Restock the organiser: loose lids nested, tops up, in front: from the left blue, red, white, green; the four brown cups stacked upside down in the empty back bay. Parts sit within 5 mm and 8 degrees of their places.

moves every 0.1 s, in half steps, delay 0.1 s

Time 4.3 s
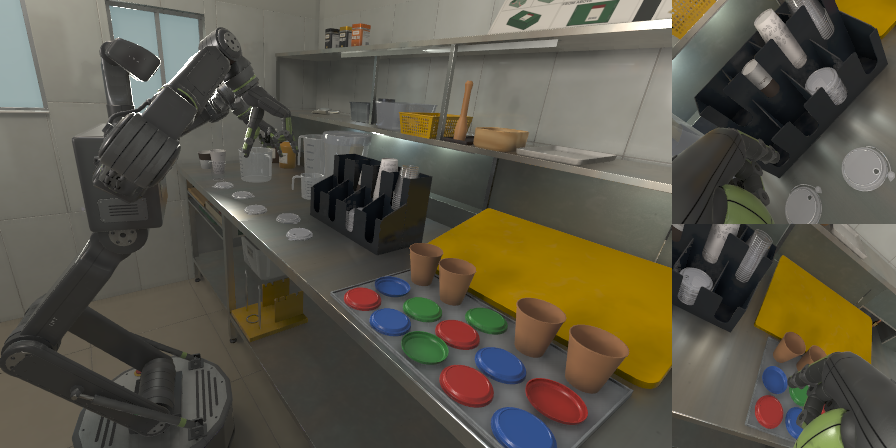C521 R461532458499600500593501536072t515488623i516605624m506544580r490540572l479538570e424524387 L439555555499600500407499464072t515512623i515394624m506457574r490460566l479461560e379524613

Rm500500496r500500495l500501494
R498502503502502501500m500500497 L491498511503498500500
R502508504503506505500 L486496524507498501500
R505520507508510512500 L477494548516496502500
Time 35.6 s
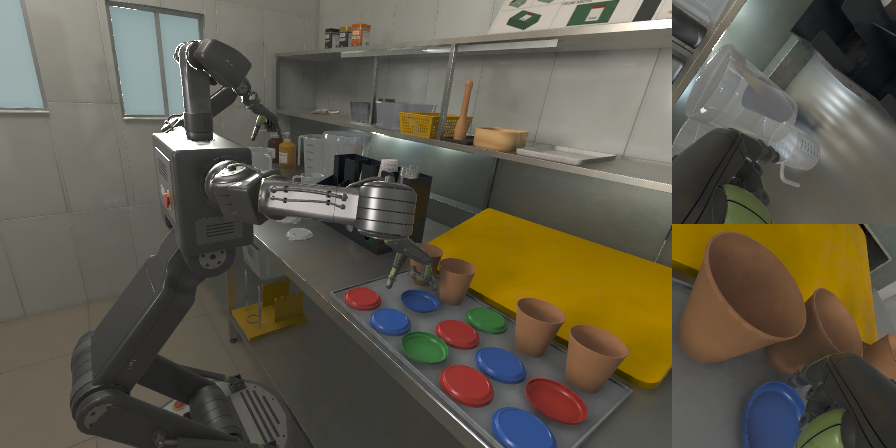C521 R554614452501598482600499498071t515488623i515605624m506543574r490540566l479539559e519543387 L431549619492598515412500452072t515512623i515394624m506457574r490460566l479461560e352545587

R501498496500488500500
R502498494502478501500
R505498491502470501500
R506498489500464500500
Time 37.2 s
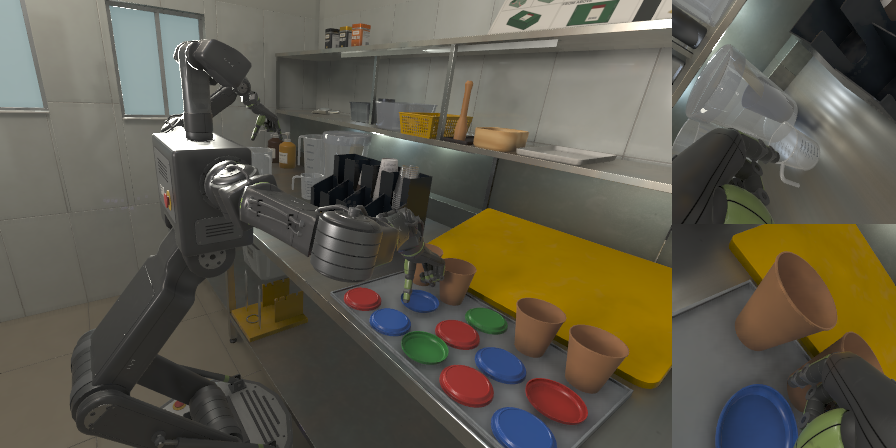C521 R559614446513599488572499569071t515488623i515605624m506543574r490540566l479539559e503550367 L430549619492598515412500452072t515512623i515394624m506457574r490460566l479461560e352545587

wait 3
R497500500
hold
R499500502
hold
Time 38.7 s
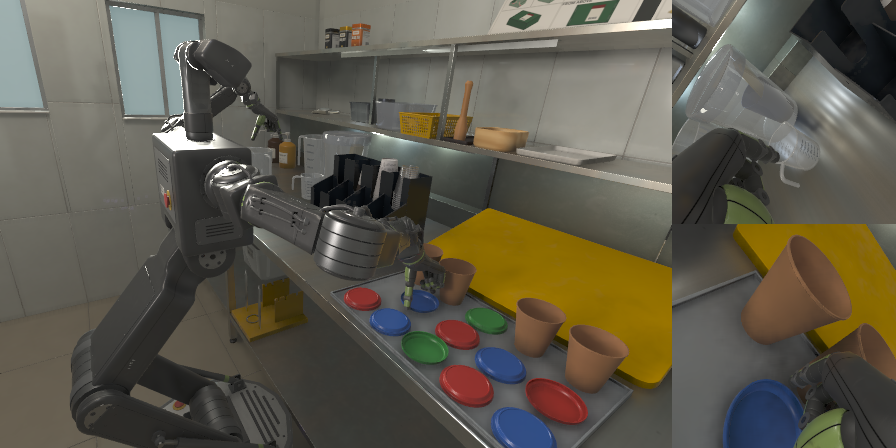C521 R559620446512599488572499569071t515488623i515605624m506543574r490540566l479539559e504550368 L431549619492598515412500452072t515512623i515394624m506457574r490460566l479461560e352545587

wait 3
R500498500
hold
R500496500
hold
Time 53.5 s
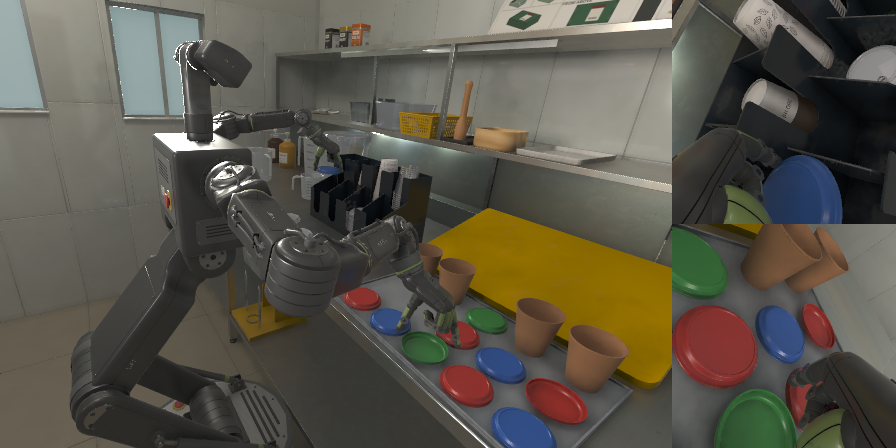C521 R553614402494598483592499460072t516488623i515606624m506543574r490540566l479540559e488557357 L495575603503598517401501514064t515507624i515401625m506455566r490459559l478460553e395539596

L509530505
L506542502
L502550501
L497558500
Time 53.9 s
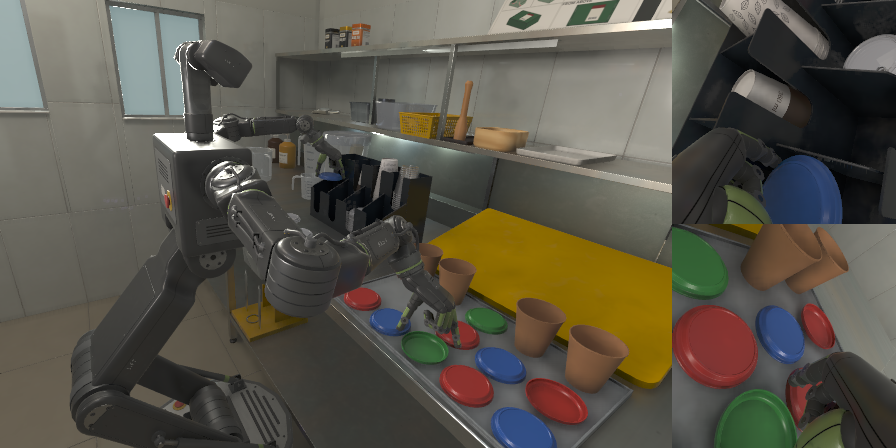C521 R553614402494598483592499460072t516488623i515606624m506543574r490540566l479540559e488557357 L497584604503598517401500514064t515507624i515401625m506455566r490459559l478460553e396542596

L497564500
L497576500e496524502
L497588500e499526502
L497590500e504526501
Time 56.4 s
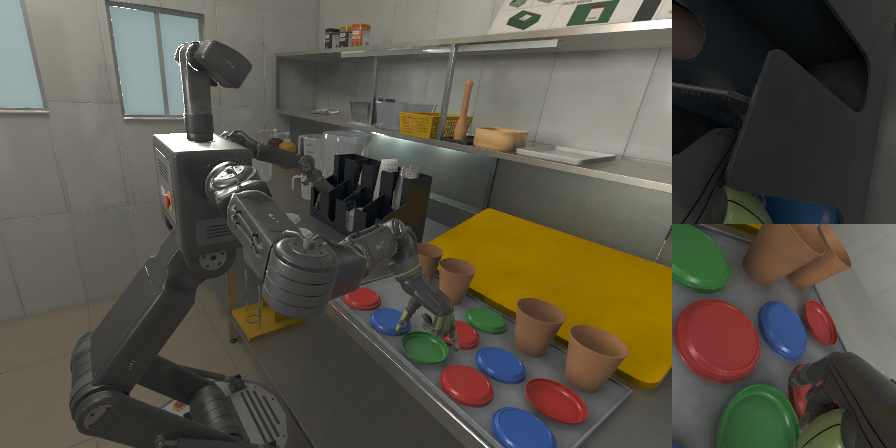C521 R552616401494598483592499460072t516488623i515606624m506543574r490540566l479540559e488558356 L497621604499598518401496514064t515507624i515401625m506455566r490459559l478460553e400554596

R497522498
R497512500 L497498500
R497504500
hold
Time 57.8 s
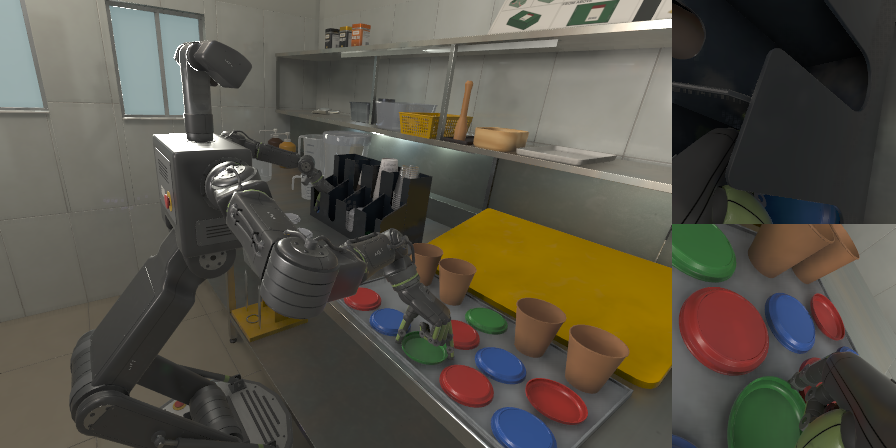C521 R551621401494599484592499460064t515493624i515601625m506543572r490540563l479540557e487558356 L497621604499598518401496514064t515507624i515401625m506455566r490459559l478460553e400554596

Rm500500497r500500497l500501498
hold
Rm500500497r499501498l500501498
hold
Lt500494501i500505501
R498488499 Lt500498500i500502500
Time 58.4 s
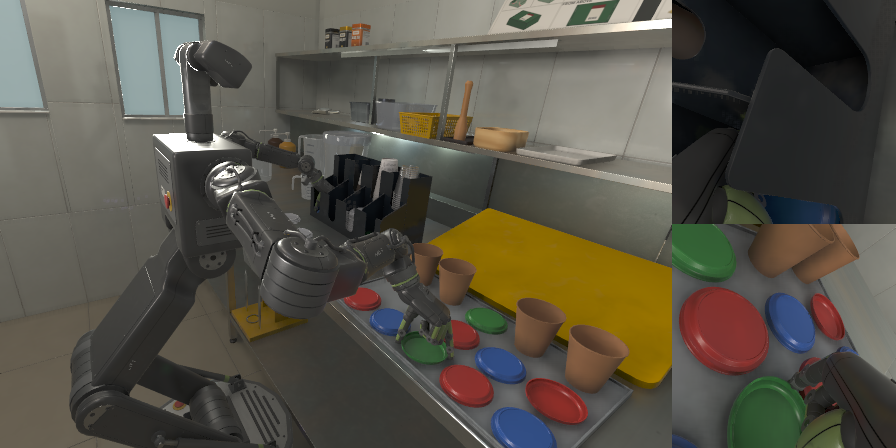C521 R551621401494599484592499460064t515493624i515601625m506543567r490541559l478541554e487558356 L497621604499598518401496514064t515507624i515401625m506455566r490459559l478460553e400554596

R497476500 L498500499t500501500i500499500
R499450504 L498498499t500503500i500497500
R501426511 L497496500t500505499i500496499
R507410523502502504500 L497488500i500496499m500501504r500500502l500500502
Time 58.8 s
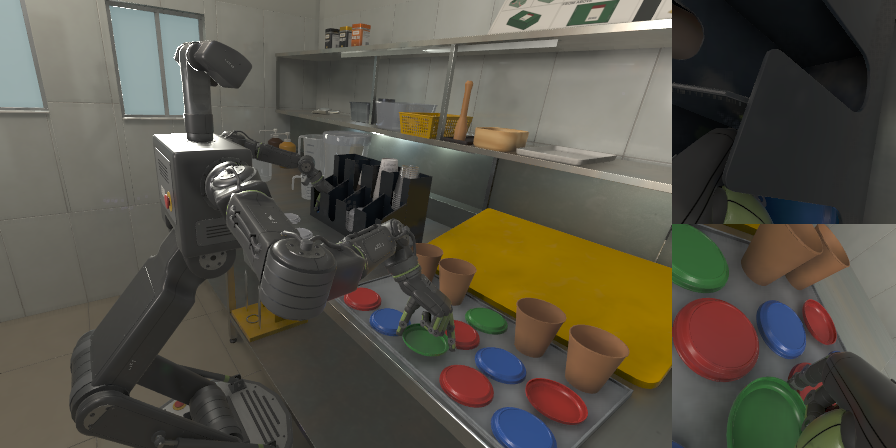C521 R552613402494599484592499460064t515493624i515601625m506543566r490541559l478541554e487558356 L497621604498598518401496514068t515510624i515398625m506455566r490459559l478460553e400555596

R511404537503502505500 L497478500500500497500i500495498m500501505r500500503
R516406554508504509500 L497458500499500494500t501500500i500496499m500500506r500500504
R519416566513504516500 L497436500499500492500m500500504l500500502
R521426576518506522500 L497412500i499496499r500500502
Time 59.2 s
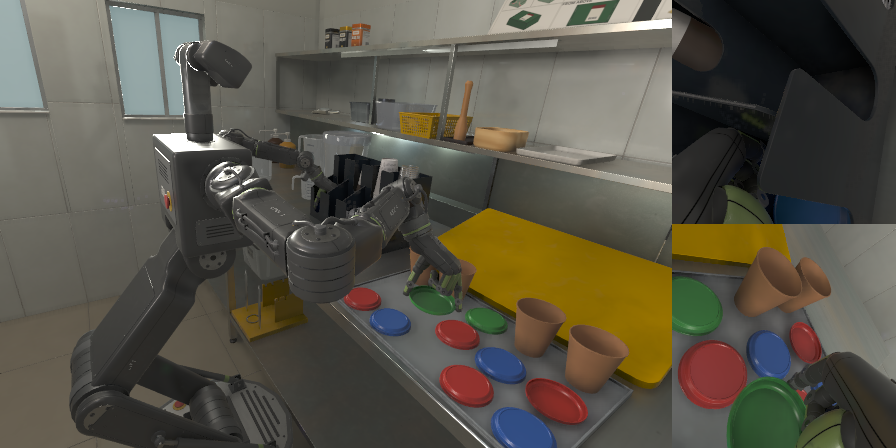C521 R554594411489599489591506459064t515493624i515601625m506543566r490541559l478541554e494554360 L497615604501598518401499514071t515512623i516397625m506456572r490459562l478460556e398553596

R521434583521508525500 L498396499r500500502l500500502e493458499
R518442589524508527500 L499388502i499496498m500500501e494452498
R514450591526508528500 L496388499r500500502l501500501
R509456594526510528500t501508501i500493501m500501500e544454566 L488398490497498500500i499495498r500501501l501500501
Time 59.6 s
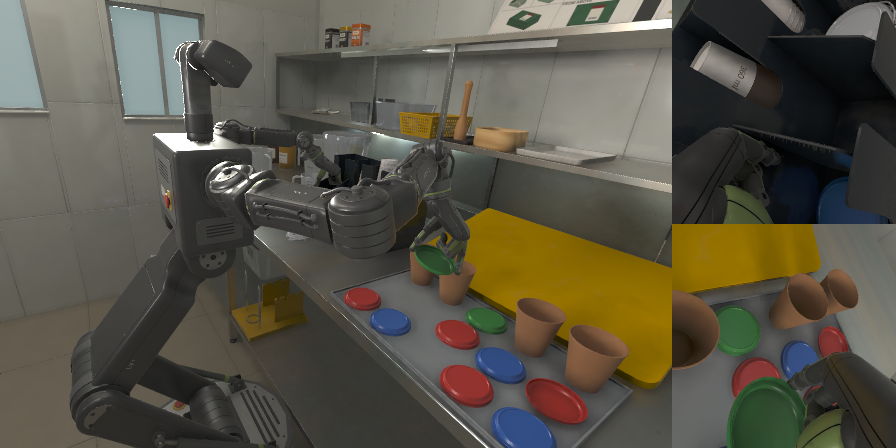C521 R558580430470595507585530457064t515493624i515601625m506543566r490541559l478541554e508543372 L497594604503598517401500514070t515512623i516397625m506457574r490459565l478460558e396546596

R504460598526510528500 L479410481493496499500r500501501
R495462599527510527500 L473434473486494499500i500498499l500501501
R487466597527508527500 L473456466478490498500
R479470596527508527500 L479472465471486498500
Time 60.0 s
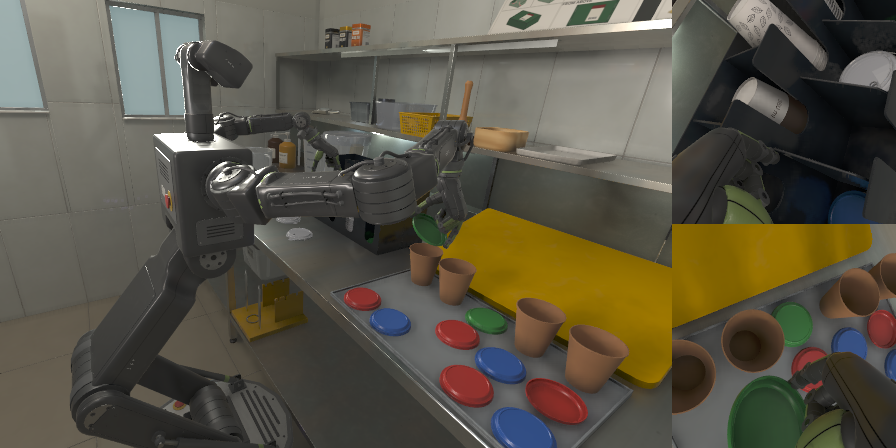C521 R558572453452583528573555460064t516494624i515600625m506544566r490541559l478541554e517535386 L493577599503599510401502510071t515512623i515396624m506456574r490460566l478460559e393540596

R474474597526510528500 L488478464467484497500i500497499
R464478597526510528500e516492544 L492482465465484495500
R453480593527508527500 L492484465465484495500
R444482589527508527500 L492482465464484497500
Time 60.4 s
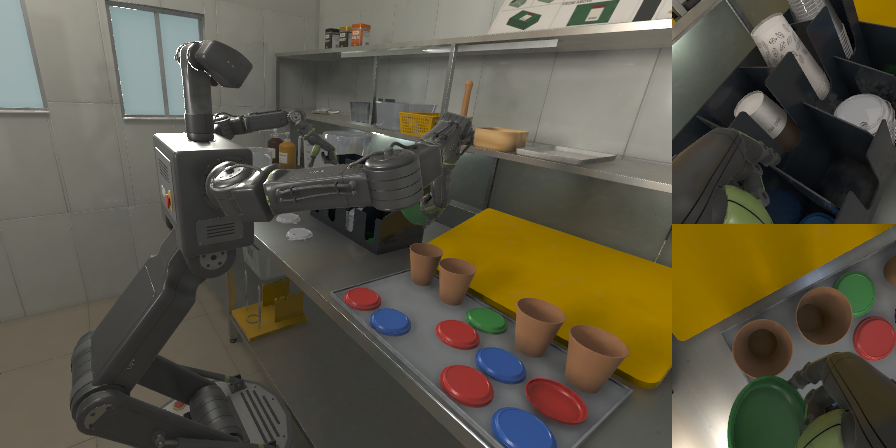C521 R550565477438562548555578470064t516494624i515601625m506544566r490541559l478541554e523532399 L490573590506598484400506496071t515512623i515396624m506456574r490460566l478461559e388541596

R438486584526508528500 L492482465464484497500
R433488580526510528500 L493484464465482495500
R429490579526510528500t499508502e507514511 L494486462465482495500e481502498
R422492576526508528500e505516507 L494486462464484497500
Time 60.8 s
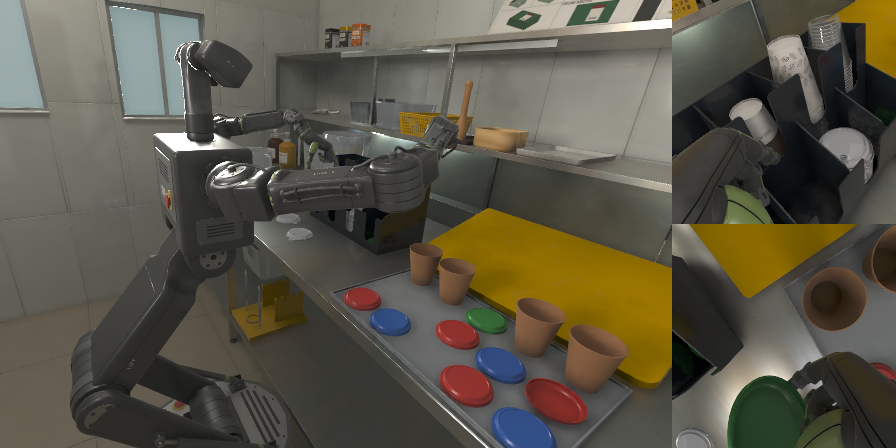C521 R537562496431537562536592484064t516494624i515600625m506544566r490541559l478541554e525535403 L489569582512591460402505482071t515512623i515396624m506456574r490460566l478461559e384542596

R418494573527508527500e507520508 L494486462464484497500
R414496572526508526500e507522508 L496488463465484495500
R413496571522508523500e507522513 L497488462465484495500
R415496571518506519500e508514525 L497488462467484497500
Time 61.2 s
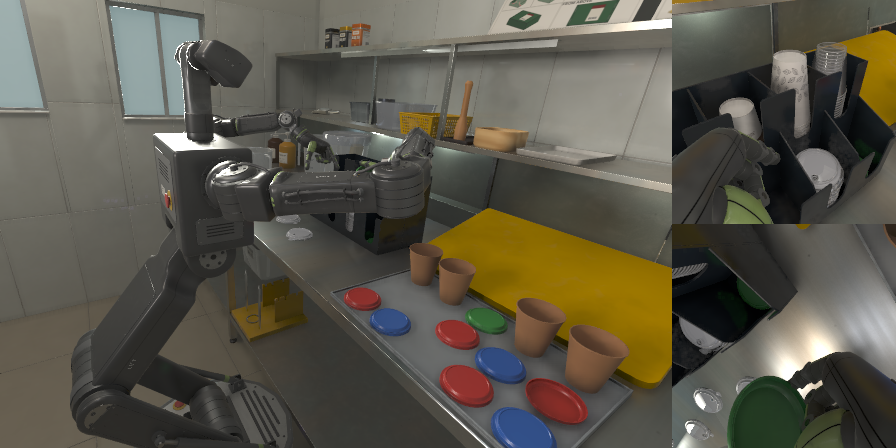C521 R521560511430515570519598498064t515494624i515601625m506544566r490541559l478541554e526538404 L489567574519579442404502470071t515512623i515396624m506456574r490460566l478461559e381543596

R421498567514504514500e510508536 L497488462467484497500
R436498554e507496536 L498488460464484497500
R456498536503502502500 L500490459464482497500
R479498517 L501492457465482495500
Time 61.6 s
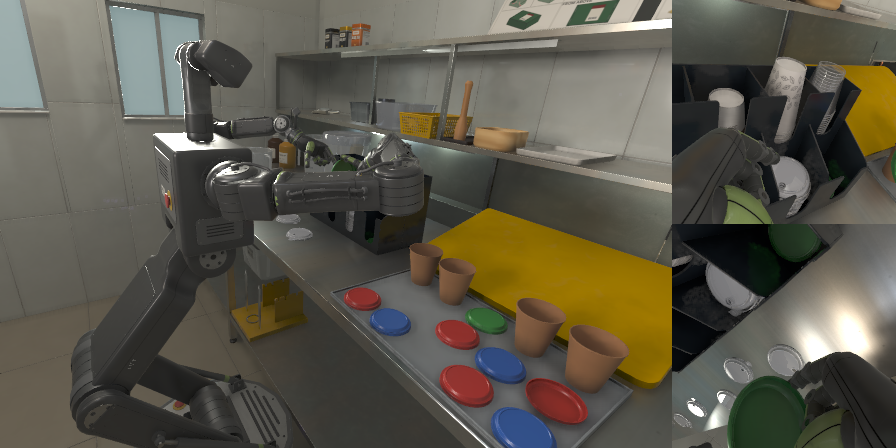C521 R506559526431503572510599506064t515494624i515601625m506544566r490541559l478541554e528539413 L489564564530559425410493458071t515512623i515396624m506456574r490460566l478461559e376545595

R493498502 L501492457465484495500
L504492457465484495500
L507492457465484495500
L509494453466484498500
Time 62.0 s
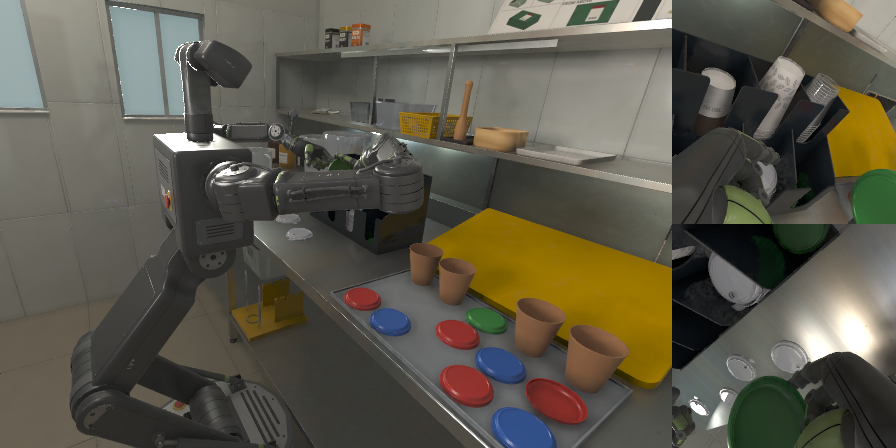C521 R505559527431502573510599506064t515494624i515601625m506544566r490541559l478541554e528539413 L491561555542537417415484450071t515512623i515396624m506456574r490460566l478461559e373547595

L511494448467484497500
L517494444474486497500
L519494444481490498500
L520494449486494499500
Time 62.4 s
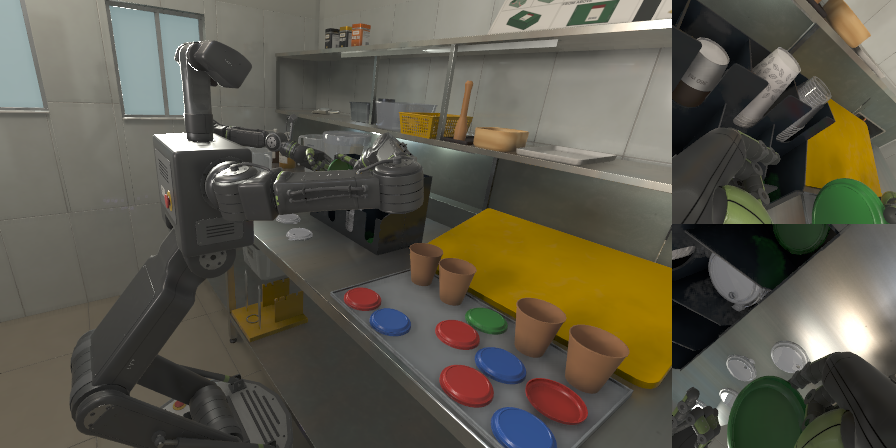C521 R505559527431502573510599506064t515494624i515601625m506544566r490541559l478541554e528539413 L494560544550520416420475446071t515512623i515396624m506456574r490460566l478461559e377545596

L518494458
Rt501507501 L513494474
hold
L500498497
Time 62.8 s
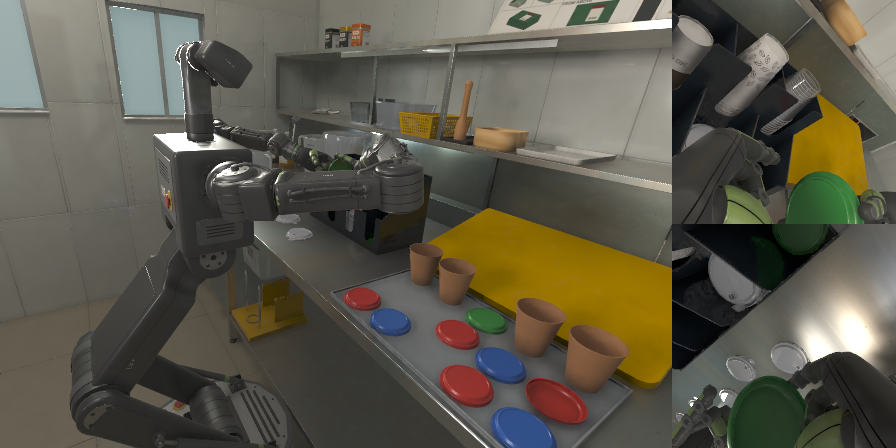C521 R505559527431502573510599506064t516494624i515601625m506544566r490541559l478541554e528539413 L497559538551517416420473446071t515512623i515396624m506456574r490460566l478461559e383545596

hold
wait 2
R500498497
L498500496
hold
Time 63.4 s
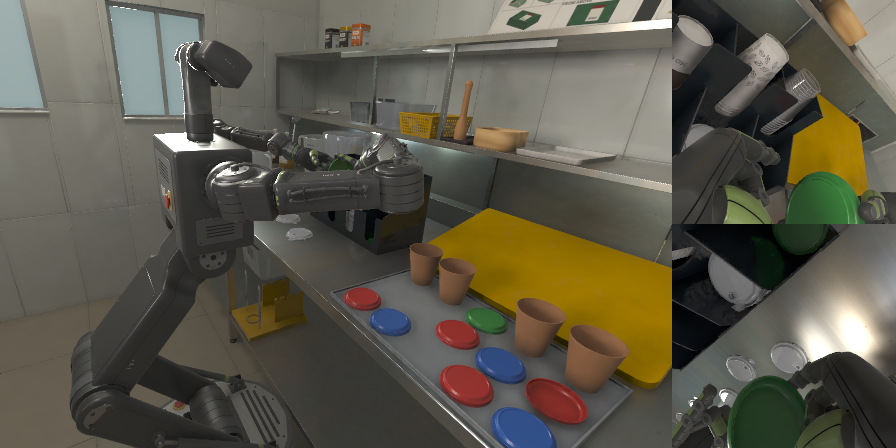C521 R505559526431502573510599506064t516494624i515601625m506544566r490541559l478541554e528539413 L497559538551517416420473446071t515512623i515396624m506456574r490460566l478461559e383545596

R498498496
hold
hold
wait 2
L504500488t499499501i501500500
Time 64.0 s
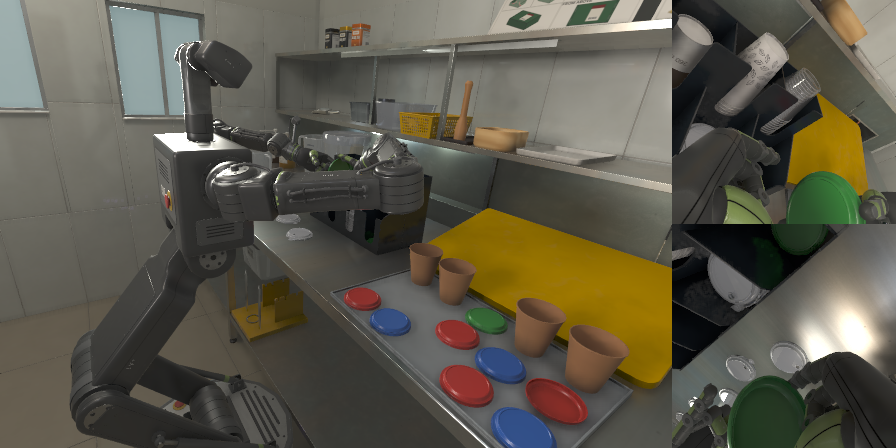C521 R505559526431502573510599506064t516494624i515601625m506544566r490541559l478541554e528539413 L497559538551517416420473446071t515512623i515396624m506456574r490460566l478461559e383546596

L512504479t499500500i500498499
L518506468502498501500i500498499
L520506462
L520502462
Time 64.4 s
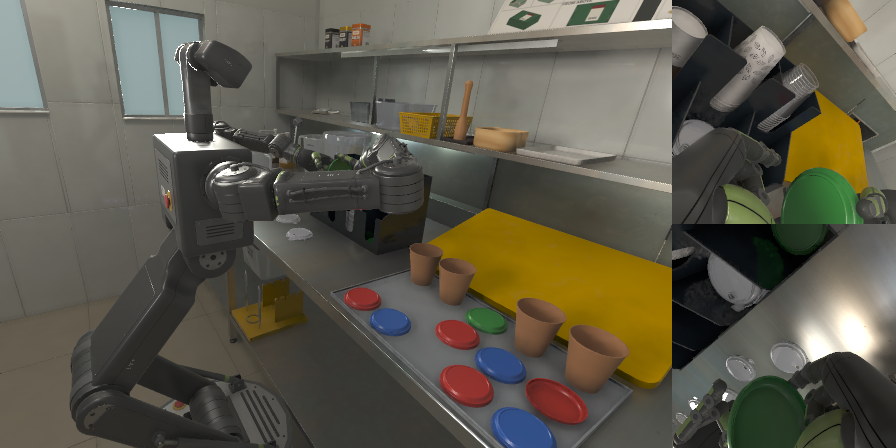C521 R505559526431502573510599506064t516494624i515601625m506544566r490541559l478541554e528539413 L499561534552518416421473445070t515512623i515398625m506456574r490460566l478461559e387548597

R498498499 L519500469t501500500
L513498477
L507498485
hold
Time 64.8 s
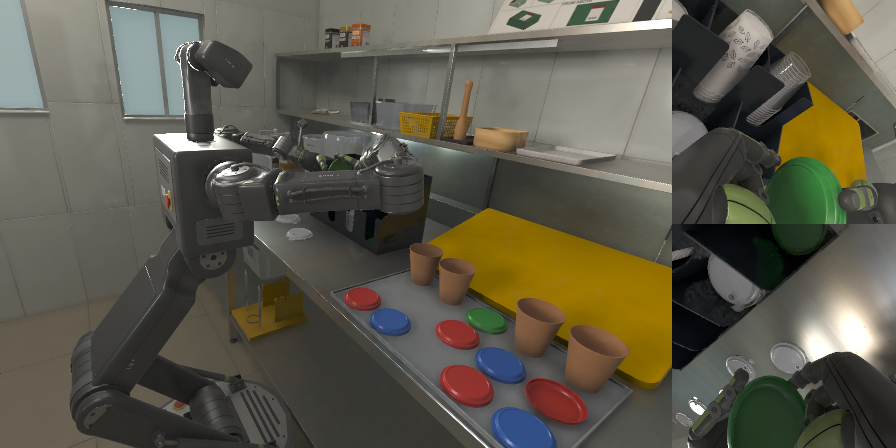C521 R505559526431502573510599506064t516494624i515601625m506544566r490541559l478541554e528539413 L504561527552518416421473445070t516512623i515399625m506456574r490460566l478461559e396551597

L500498497
hold
hold
Lt500496501i500501500
Lt500492501i500504500
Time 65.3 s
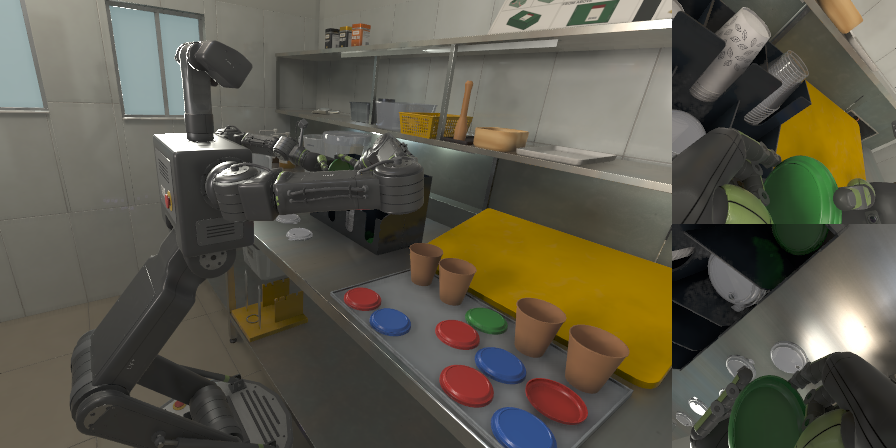C521 R505559526431502573510599506064t516494624i515601625m506544566r490541559l478541554e528539413 L504561527552518416421473445068t516511623i515400625m506456574r490460566l478461559e397551597

Lt500494501i500501500
Lt499494502i500502500m500500499r500500499
Rt499507501 Lt499493503i500503501m500500497r500500497l501500497
hold
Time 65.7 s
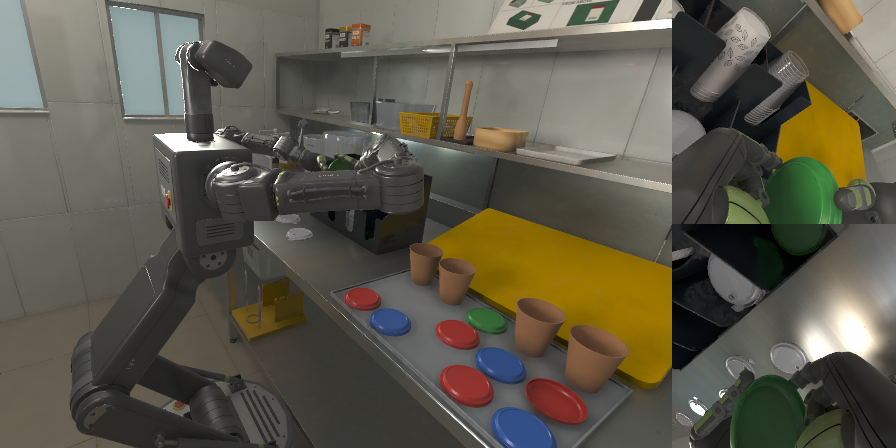C521 R505559526431502573510599506064t515494624i515601625m506544566r490541559l478541554e528539413 L504561527552518417421473445065t515510624i515402626m506456573r490460565l478461558e397551597

Li500502500m500500497r500500497
Lt501493502m500500497r500500497l500499498
hold
Lm500500497r500499498l500499498
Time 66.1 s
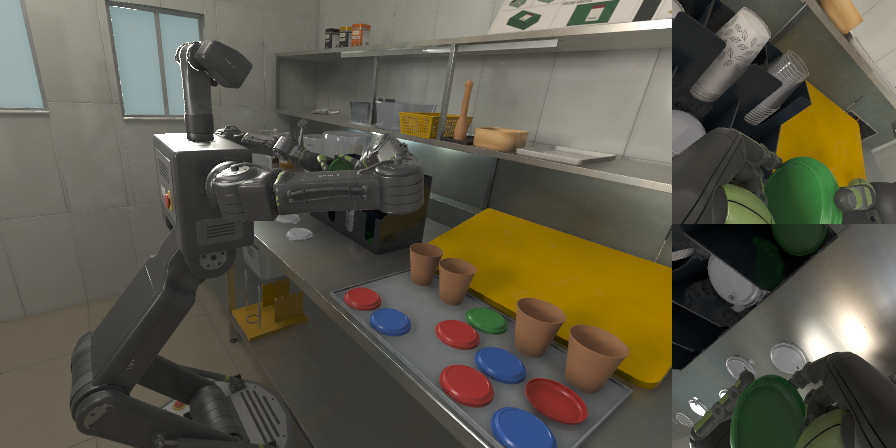C521 R505559526431502573510599506064t515494624i515601625m506544566r490541559l478541554e528539413 L504561527552518416421473445065t515509624i515402626m506456568r490460561l478460555e397551597

Rt500503501i500497501
R496498502t500499500i500501500
R497498500t500498500i500502500 Lm500500499r500499499
R498498499t500496499i500503499
R502498491t500494499i500504499m500500502r500500502l500500501 L498498499t499496501r500499499
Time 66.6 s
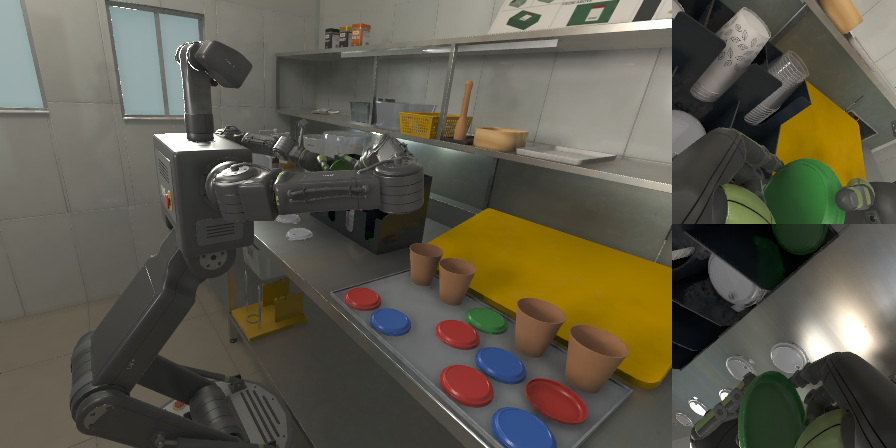C521 R505559526431502573510599506068t515491624i515605624m506544566r490541559l478541554e528539413 L504561527552518416421473445061t516506625i515405627m506456567r490459560l478460554e397551597

R508498483t500496499m500499505l500500502 L497498500
R515498471m500500505 L493498505
R525498459i500501499m500500505r500500502l501498503 L488496511501500498500t500496501i500499500
R531500445500498497500t500501500m500500503r500500502l501498503 L488488516507504501500
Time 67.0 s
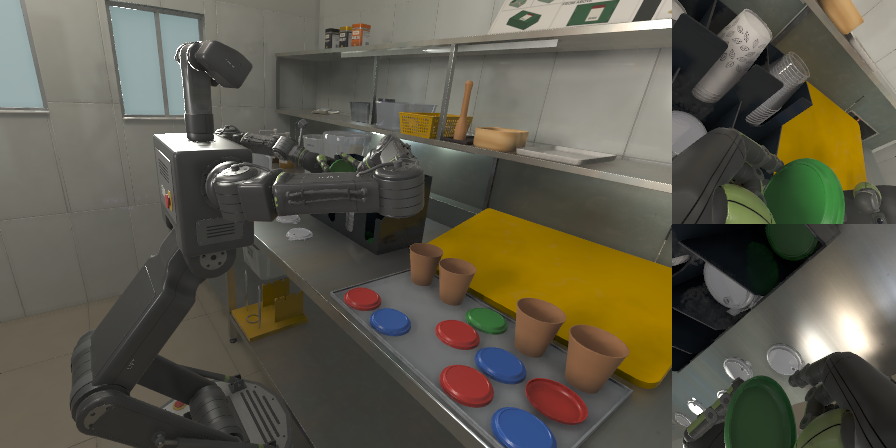C521 R509559521431502573510599506073t515487623i515605624m506544572r490541562l478540556e527541408 L503561529552518417421473445060t515506625i515405627m506456567r490458559l478460554e395551597

R534502432496496492500r500500502l501499503 L489480514514508501500
R535508421491494485500m500500501r500500502 L495470509523510503500t501498500i500502500
R534512412488490480500i500503499r500500502 L503464502530514504500e506430492
R535516405486488476500r500500502l500500501 L511462499533516503500e520430488
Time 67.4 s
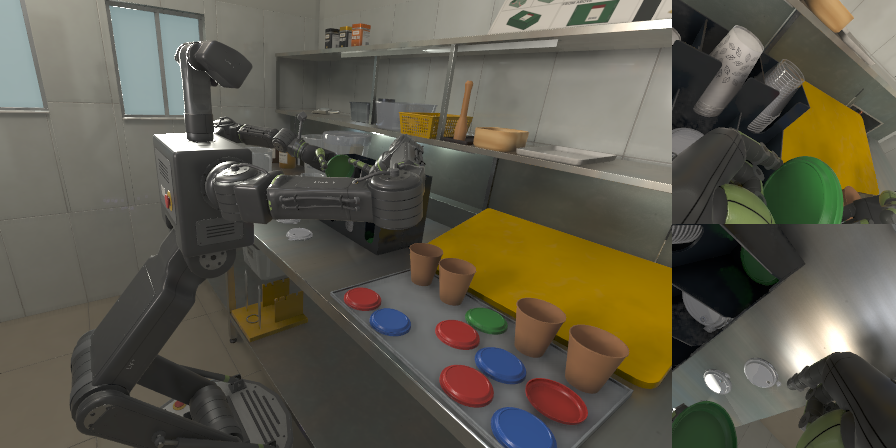C521 R515561507430511570517598502070t515488623i515602625m506544574r490541564l479539559e525542400 L502557531547529417418479447060t515505625i515403626m506456567r490458559l478460554e392543596

R535518402483486473500 L518466497534518502500t500497501i500504501
R536518401483486473500r500499501 L524474496536518503500t500496501
R536518403483486473500e475496454 L528484497535516505500i500504501
R538518405484486472500 L531494497535516505500
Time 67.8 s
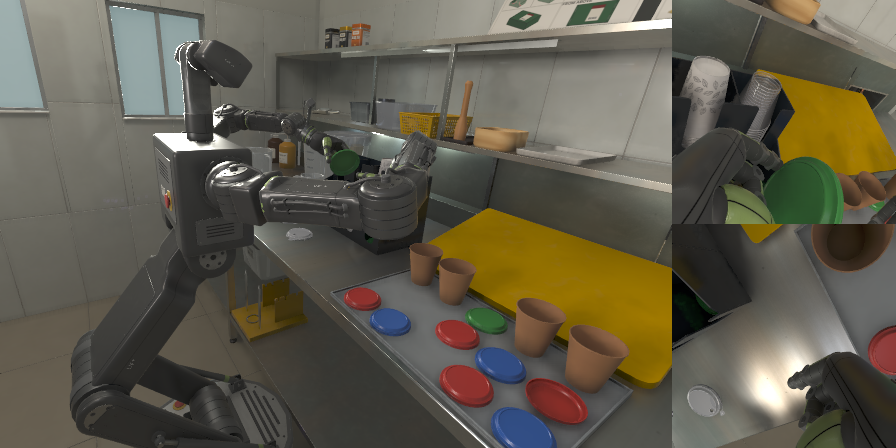C521 R524567483427535559538592492071t515488623i515603624m506544574r490540566l478539560e518541386 L507552531534554423411491455059t516504625i515404627m506456567r490458559l478460554e400530593

R538518408484486472500 L532504495536516503500
R540518409483486473500 L531510497534516502500
R542518408481488472500 L528512497534516502500
R544520410483488471500 L528514497535516505500
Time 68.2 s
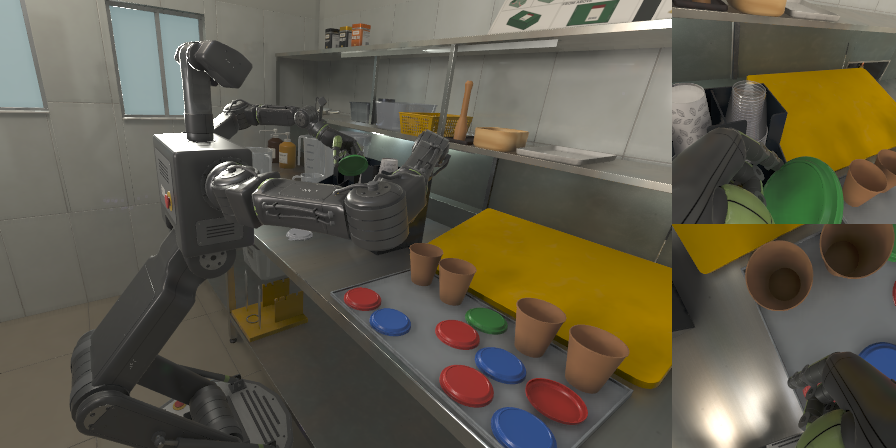C521 R533572462432556547557581486071t515488623i515604624m506544574r490540566l478539560e513543378 L514555530524573435406499465059t516504625i515404627m506456567r490458559l478460554e411526590

R544520413484486472500 L528516497535516505500
R546522414483486473500 L525518497536516503500e544482477
R549522416483486473500 L524520499534516502500e543482475
R551522418483486473500 L524518499534516502500e544484474
